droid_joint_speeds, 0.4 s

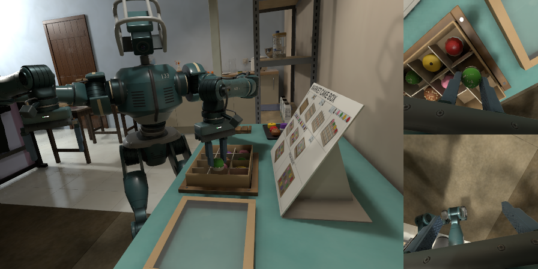R joints 120 71 -107 112 -77 96 -139, 397 -338 163, 0 0 -100, -1 -100 0, 110. L joints 87 21 -83 75 86 -95 60, 538 93 86, 0 0 -100, 11 -99 0, 34. Torso joints 264. Base. Camera 1153 -169 373, -90 32 -29, 36 93 -9

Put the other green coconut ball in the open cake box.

[0.00, 0.00, 0.00, 0.00, 0.00, 0.00, 0.00, 0.00, -0.08, 0.01, -0.04, 0.03, -0.07, 0.07, 0.04, 0.70, 0.000, 0.000, 0.000, 0.000]
